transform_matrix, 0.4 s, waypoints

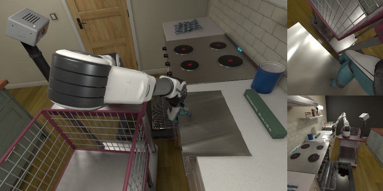R 185 -455 786, 26 -65 -72, -9 72 -69, 33, tips 15 21 124, 21 69 126, 4 69 125, -12 69 122. Camera -306 -392 1404, 72 18 -67, 13 -98 -13
matrix: -0.962 -0.091 0.257 0.185 -0.242 0.721 -0.650 -0.455 -0.126 -0.687 -0.716 0.786; gripper: 0.033; thumb: 0.015 0.021 0.124; index: 0.021 0.069 0.126; middle: 0.004 0.069 0.125; ring: -0.012 0.069 0.122

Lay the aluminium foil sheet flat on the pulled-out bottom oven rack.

matrix: -0.962 -0.090 0.259 0.184 -0.242 0.720 -0.650 -0.454 -0.128 -0.688 -0.714 0.805; gripper: 0.020; thumb: 0.015 0.028 0.124; index: 0.021 0.063 0.126; middle: 0.004 0.063 0.125; ring: -0.012 0.063 0.122
